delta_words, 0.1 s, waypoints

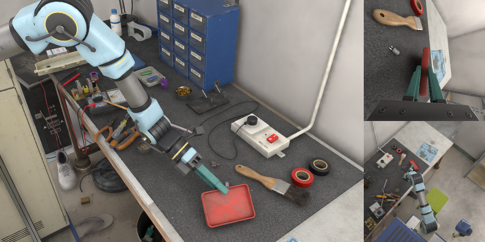R 99 693 580, 73 50 -47, 18 -80 -58, 17. Camera 1508, -1 62 79, 100 1 0

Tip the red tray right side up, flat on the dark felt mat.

R left 2 down 17 away 6 tipaway 1 tipright 1 close 4
